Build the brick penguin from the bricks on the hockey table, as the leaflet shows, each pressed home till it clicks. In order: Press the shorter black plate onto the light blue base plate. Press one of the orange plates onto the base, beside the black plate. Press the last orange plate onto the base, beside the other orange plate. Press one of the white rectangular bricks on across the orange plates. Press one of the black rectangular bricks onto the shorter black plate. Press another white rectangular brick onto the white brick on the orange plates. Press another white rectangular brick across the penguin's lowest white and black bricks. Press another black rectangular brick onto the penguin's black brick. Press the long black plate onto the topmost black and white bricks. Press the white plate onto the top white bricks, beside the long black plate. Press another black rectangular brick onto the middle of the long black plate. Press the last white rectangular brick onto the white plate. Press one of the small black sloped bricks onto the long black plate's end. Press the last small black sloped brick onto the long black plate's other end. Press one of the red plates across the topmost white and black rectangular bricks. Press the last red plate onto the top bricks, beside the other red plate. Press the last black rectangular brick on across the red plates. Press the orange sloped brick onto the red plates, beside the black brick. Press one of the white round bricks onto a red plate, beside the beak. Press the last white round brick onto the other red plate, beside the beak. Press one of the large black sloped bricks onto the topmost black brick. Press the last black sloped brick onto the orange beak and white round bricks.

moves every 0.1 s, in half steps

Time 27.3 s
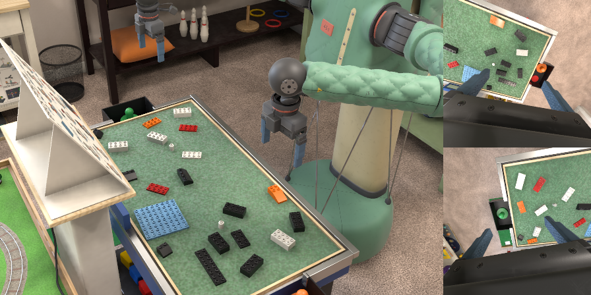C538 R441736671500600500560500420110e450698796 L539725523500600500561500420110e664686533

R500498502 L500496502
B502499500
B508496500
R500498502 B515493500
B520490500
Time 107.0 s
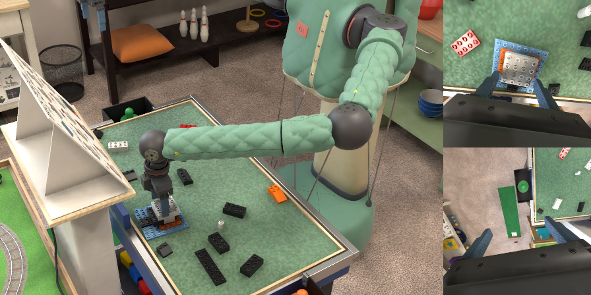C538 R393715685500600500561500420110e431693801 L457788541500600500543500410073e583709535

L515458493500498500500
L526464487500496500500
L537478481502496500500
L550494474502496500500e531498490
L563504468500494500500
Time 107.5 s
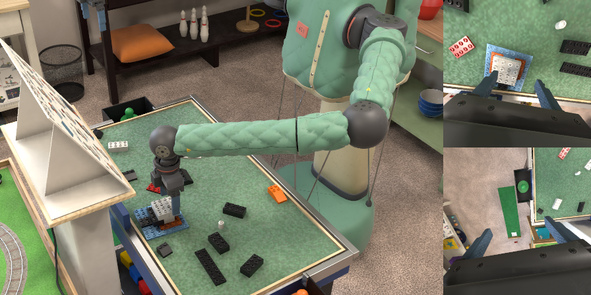C538 R393715684500600500561500420110e431693801 L467782536500600500546500411078e591706532

L574504462500494500500
L581506456500494500500
L587508453500494500500
L585516456500496500500e565510488
L578522459500496500500e555508492
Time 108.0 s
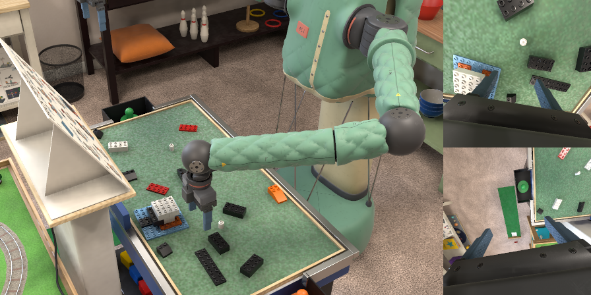C538 R393715685500600500560500420110e431693801 L489785524499600500550500414078e612707527

L567526465500494500500
L556526471502494500500
L543528478500494500500
L532530484500494498500
L519520492
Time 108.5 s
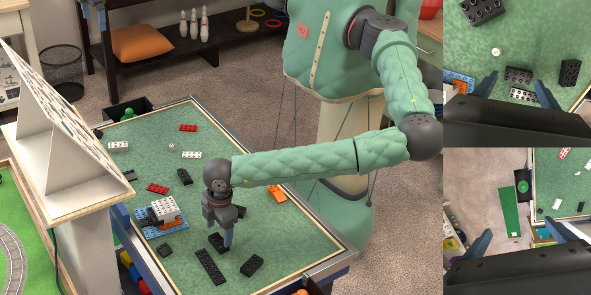C538 R393715684500600500561500420110e431693801 L501794517500600500555500417078e624711526

L508504499500500500500
hold
hold
hold
L500498500
L500504500
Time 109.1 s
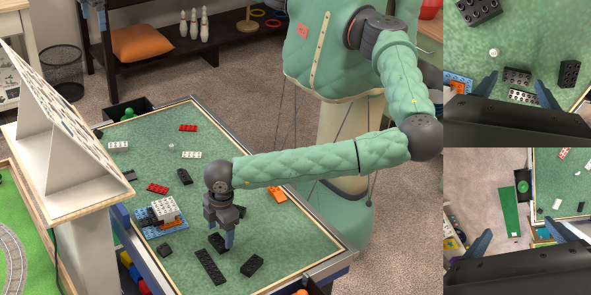C538 R393715684500600500561500420110e431693801 L501794517500600500555500416078e625711526

L500516500
L500524498
L502526500
L502516500
L502506500
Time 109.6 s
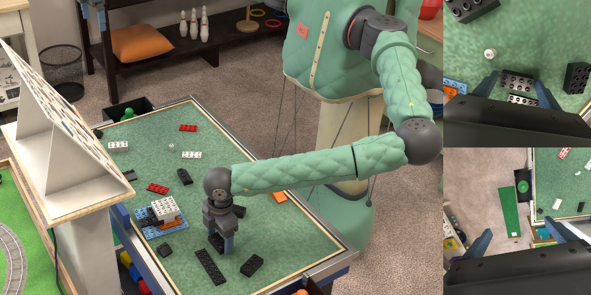C538 R393715684500600500561500420110e431693801 L501800517500600500555500416078e624714526

hold
L502496502500500500460
L502496502500500500460
L502496502500500500460
L502498500500500500490
L502498500500500500490
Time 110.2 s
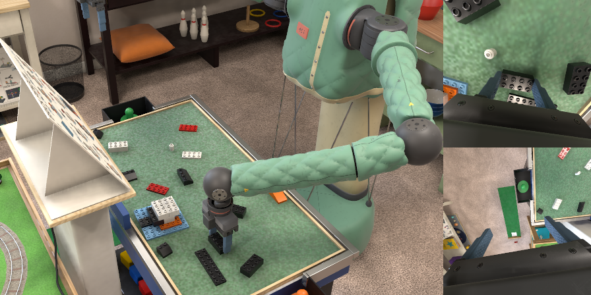C538 R393715684500600500561500420110e431693801 L501800517500600500555500416063e624714526

L502498502500500500490
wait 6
L500498502
hold
hold
hold
L496488503
L489478506
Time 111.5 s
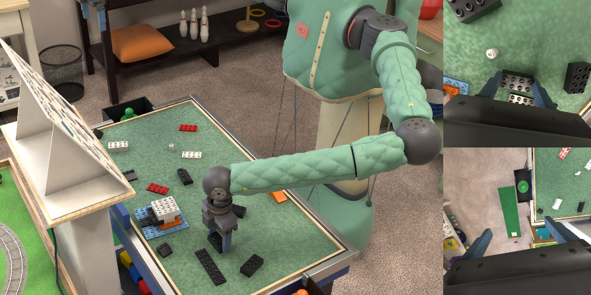C538 R393715684500600500561500420110e431694801 L500799517500600500555500416063e624714526

L476460511500504500500
L464448517e454484504
L449444524498504502500e442478507
L440450527498506500500
L427460532500506500500
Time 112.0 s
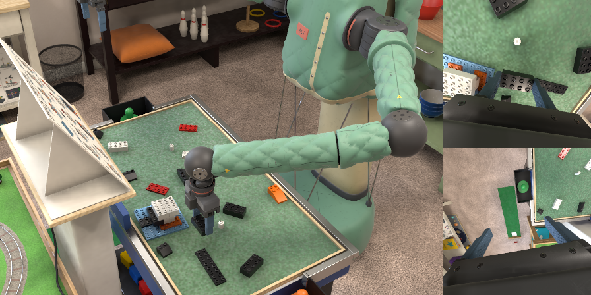C538 R393715685500600500561500420110e431694801 L487787523500600500551500414063e614709527

L417468534500506500500
L413476536500506500500e398498521
Re496500489 L414480538500504500500e399498525
L417484538500504502500e402506528
L423492535500506502500e406516530
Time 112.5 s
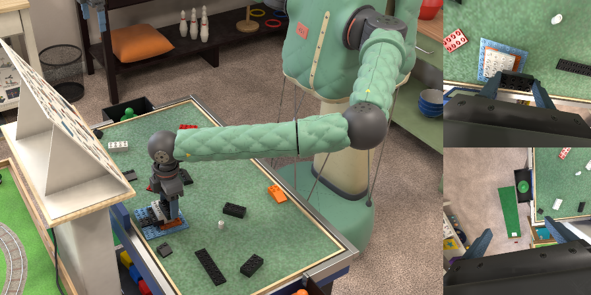C538 R393716685500600500561500420110e431694801 L463782533500600500547500412063e591707532

L434496527498506502500e420508529
L451514521498506500500
L462522517
L474520511500504502500
L487524506
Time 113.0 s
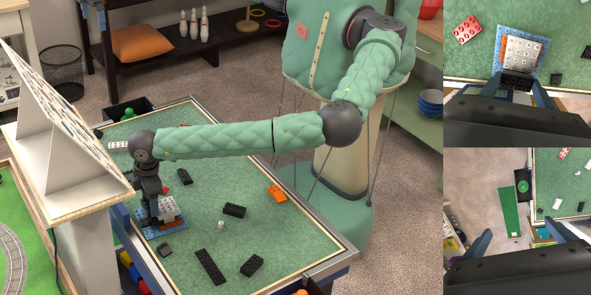C538 R393715684500600500561500420110e431694801 L451786537500600500543500410063e577709537

L499524504
L502518502
L504512501
L502504502
hold
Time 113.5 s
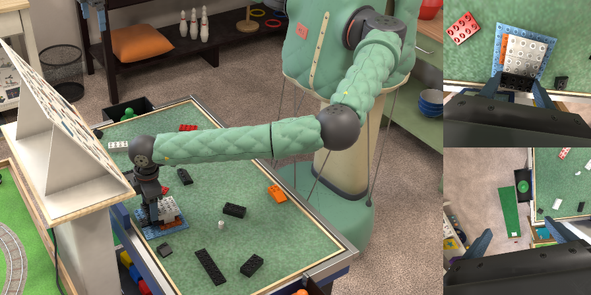C538 R393715685500600500560500420110e431694801 L450791538500600500543500409063e576712537

hold
hold
hold
hold
L504496497
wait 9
L504496501
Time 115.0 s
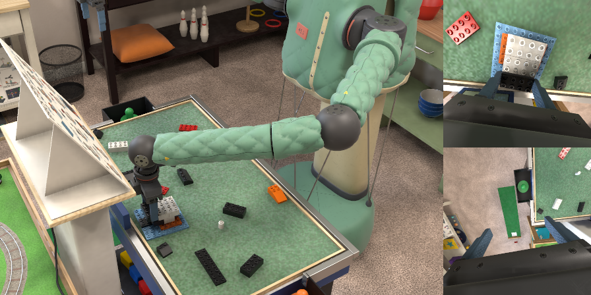C538 R393715685500600500561500420110e431694801 L451791537500600500543500409063e577712537

hold
L502500502
L502504500
L502508500
L504512499
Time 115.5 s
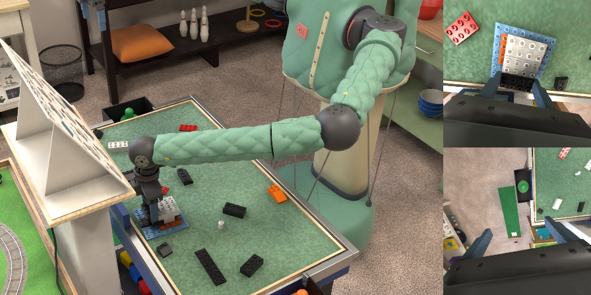C538 R393715685500600500561500420110e431694801 L451791538500600500542500409063e576713537

L504516499
L504522499
hold
hold
hold
